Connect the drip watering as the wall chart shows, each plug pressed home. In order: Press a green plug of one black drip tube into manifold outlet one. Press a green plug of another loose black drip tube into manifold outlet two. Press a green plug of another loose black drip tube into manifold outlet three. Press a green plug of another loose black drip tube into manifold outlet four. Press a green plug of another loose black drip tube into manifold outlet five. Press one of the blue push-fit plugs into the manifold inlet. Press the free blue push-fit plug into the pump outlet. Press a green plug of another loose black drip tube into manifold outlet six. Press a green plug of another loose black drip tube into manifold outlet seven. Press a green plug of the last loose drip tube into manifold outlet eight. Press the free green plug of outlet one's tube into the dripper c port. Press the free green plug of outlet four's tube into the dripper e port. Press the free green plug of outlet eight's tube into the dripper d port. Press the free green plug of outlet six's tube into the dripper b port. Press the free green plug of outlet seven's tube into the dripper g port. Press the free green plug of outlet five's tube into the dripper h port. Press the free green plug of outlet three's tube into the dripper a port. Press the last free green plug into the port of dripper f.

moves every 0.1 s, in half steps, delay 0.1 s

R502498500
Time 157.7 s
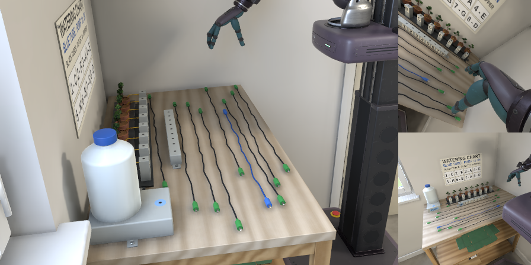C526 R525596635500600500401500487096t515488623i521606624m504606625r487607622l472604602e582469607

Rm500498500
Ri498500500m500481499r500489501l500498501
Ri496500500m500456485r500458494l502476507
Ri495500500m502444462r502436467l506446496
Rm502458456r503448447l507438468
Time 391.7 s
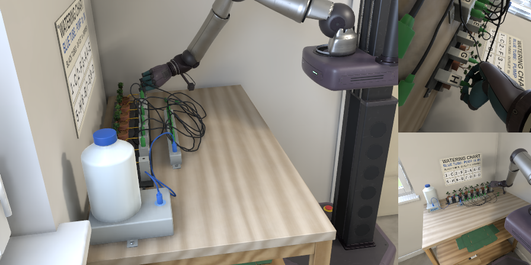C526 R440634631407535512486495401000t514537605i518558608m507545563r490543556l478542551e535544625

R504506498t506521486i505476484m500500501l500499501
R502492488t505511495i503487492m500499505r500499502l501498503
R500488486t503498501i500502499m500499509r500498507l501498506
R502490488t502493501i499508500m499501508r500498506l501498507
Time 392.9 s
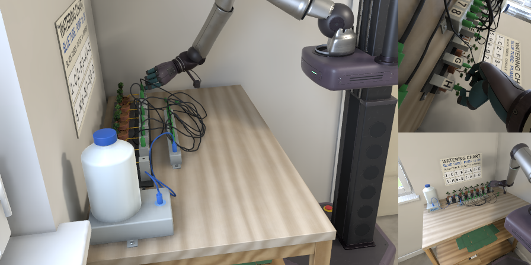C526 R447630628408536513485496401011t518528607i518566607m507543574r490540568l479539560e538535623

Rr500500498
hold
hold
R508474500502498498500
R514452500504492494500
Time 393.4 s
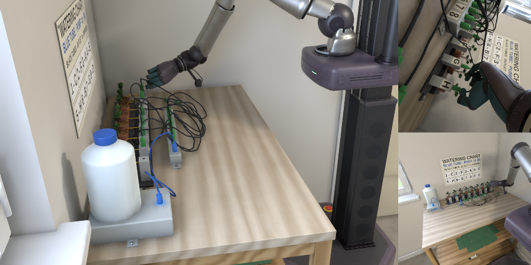C526 R447629628408536513485496401011t518528606i518566607m507543574r490540567l479539560e539534623

R520440500510474482500
R524448502516458470500
R524462504524448460500
R526476504528446456500
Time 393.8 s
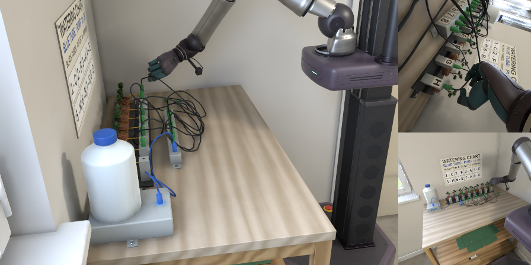C526 R450621628412547500502504400011t518528606i518565607m507543574r490540567l479539560e542527620

R526486504532444458500
R526496506536444460500
R526504506540444462500
R526508504542446464500
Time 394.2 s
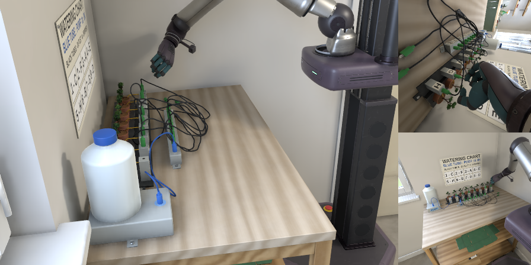C526 R455619628429569484538518409011t518528606i518565607m507543575r490540567l479539560e539531616

R526512504542446468500
R526516504544446470500
R526520504546444472500
R526524504546444474500
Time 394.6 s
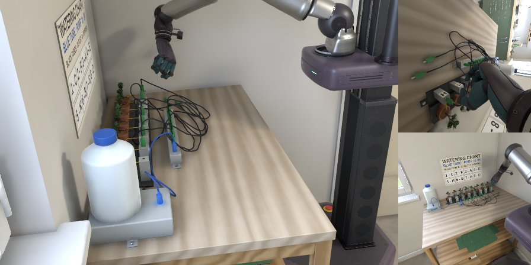C526 R460622629451585484569528433011t518528606i518565607m507543575r490540567l479539560e535539610

R528528502548446476500
R528532502548446478500
R528536504550446481500
R528540504550444483500
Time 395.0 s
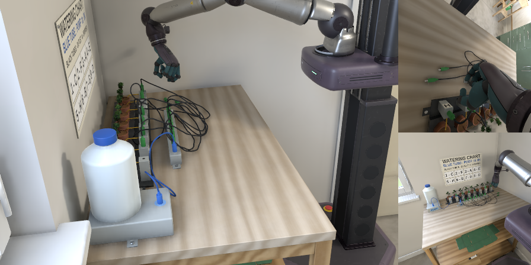C526 R465628630468595497591530470011t518528606i518565607m507543575r490540567l479539560e532546600

R530544504552444487500e507540390
R530548504552446491500e513556372
R528550506548450496500e523570366
R526548506542456498500e527572382
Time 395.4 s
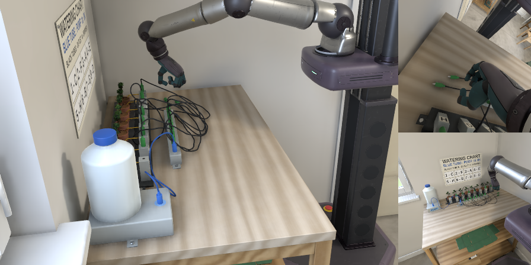C526 R470636631473595516596525510011t518528606i518565607m507543575r490540567l479539560e534554579

R522544506532466500500e527556412
R518538506522476502500e521538442
R512526504512488502500e512518472
Re504510490
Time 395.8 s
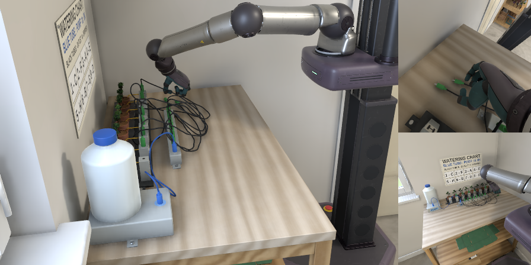C526 R474644632469591528592521534011t518528606i518565607m507543575r490540567l479539560e538562566

hold
hold
hold
hold
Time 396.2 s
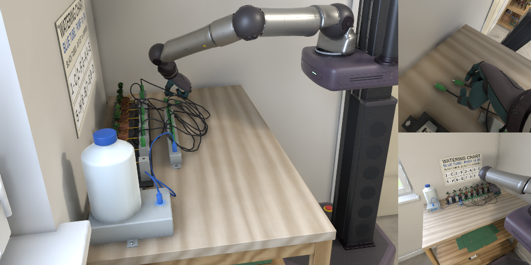C526 R474645632469590529591521535011t518528606i518565607m507543575r490540567l479539560e538562566

hold
R500500504
hold
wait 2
R506512512504496494500e494528502
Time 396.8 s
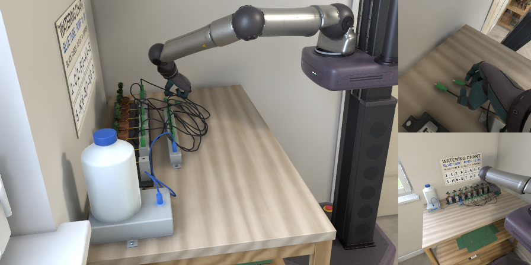C526 R474645632469590529591521535011t518528606i518565607m507543575r490540567l479539560e538562566

R508526522506492488500e492550504
R510538524506492484500
R508542520506492486500t500505500i500495500
R506538512
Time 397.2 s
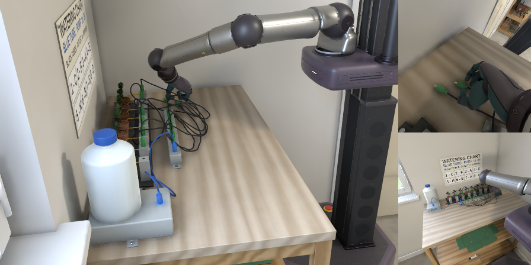C526 R475651636475592531591512539010t518529607i518565608m507543575r490540567l479539560e537570568

R504532508
R502522504i501495500
R502514502t500501500i501495500
Rt500499500
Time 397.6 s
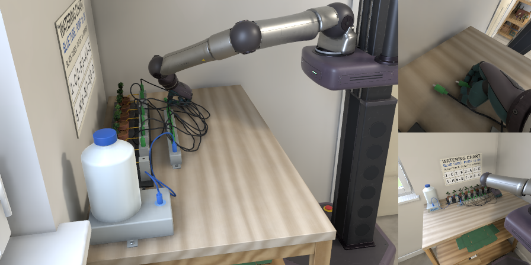C526 R475655637476592531591510540003t518533607i519558607m507543575r490540567l479539560e536573569

Rt501507495i501493496m500500498r500500498l500500499
Rt502518489i503486490m500500497r500500497l501500497
Rt503525483i504480485m500500497r500500497
Rt503523485m500500497r500500497l501501497
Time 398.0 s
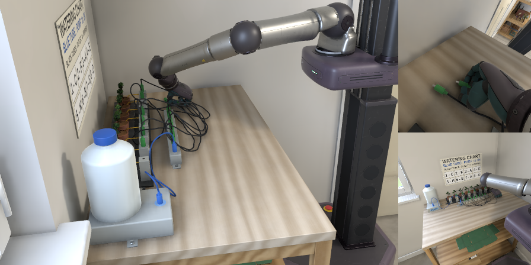C526 R475655637476592531591510540001t518534605i519557606m507543572r490540564l479539557e536574569

Rt503525485i505478485m500500497r500500497l501500497
Rm500500497r500500497l500500498
Ri505477484m500500497r500500497l500500498
hold
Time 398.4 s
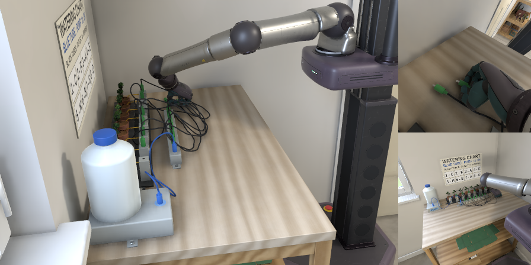C526 R475655637476592531591510540000t518535605i519557607m507543568r490540561l479539554e536574569

Rt503524484i505477483m500500497r500501497l500501498
R502502500t503522485i505478484m500500497l500501498
R508490496t502520487i504480486m500500497r500501498
R518474490t502519489i504481488m500501498r500501498l500501498
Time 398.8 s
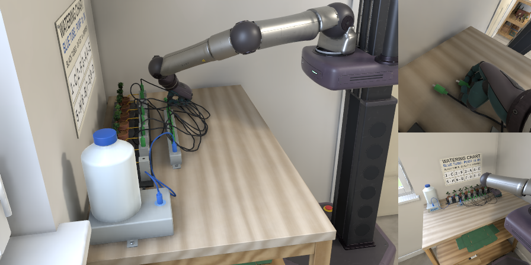C526 R476655636476592531591510540000t518535605i519557607m507543565r490541558l478541552e536573568

R546456474496502498500t501516490i503483489m500501498
R574444453492506496500t501512493i503487492m500501498r499501498
R593436429480514492500t500508496i501491495m500501498l500501499
R599434411470522486500i502491495r499501499
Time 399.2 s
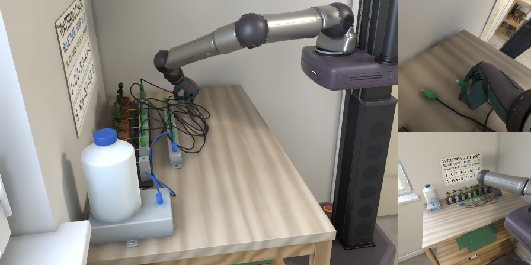C526 R486646629478594527592511537001t518535606i518557608m507545562r490542556l478542551e542563559

R591432397456530484500t500510495i502489494r500502499
R579434385448536483500t501512494i503488493r500502500
R561438377442542485500t501513493i503487492m500500501r500501500
R547442374438544487500t502516491i504484490l500500501
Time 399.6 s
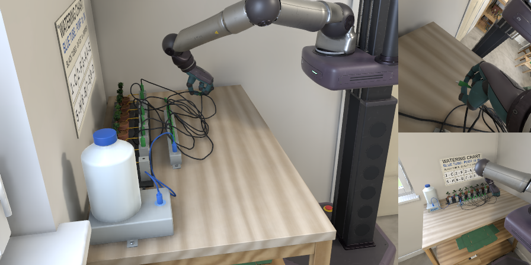C526 R501635608490599503598510515001t518535606i518557608m507545562r490543555l478542550e548546557

R529448370436546493500t502517491
R517454368436548497500
R503458366438550503500
R493462364440554507500
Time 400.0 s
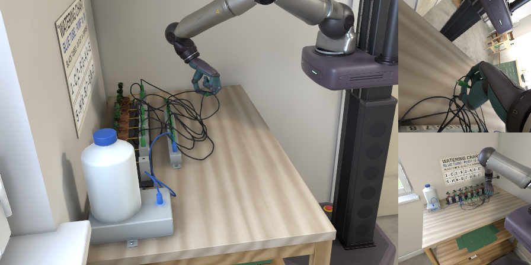C526 R504627583487594469598508483001t518535606i518557608m507545563r490543555l478542551e550533563

R481464360444556513500
R471468354450558515500
R460474352456560518500e536466490
R452478350462562518500e538474478
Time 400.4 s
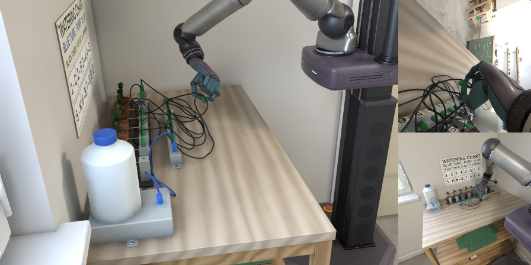C526 R498622557465580451586505449001t519535606i518557608m507545563r490543555l478542551e555525564

R442482351468562518500e540482470
R436486349474560518500
R428492351480558518500
R422496353484556516500
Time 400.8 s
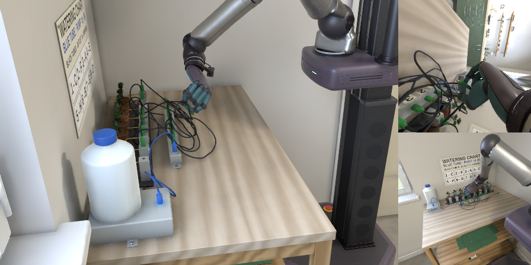C526 R486619532440567456561503421001t520534606i518556608m507545563r490543555l478542551e561523558

R412500359486554514500
R409506363488550512500
R411510379492536510500
R419512395496524506500
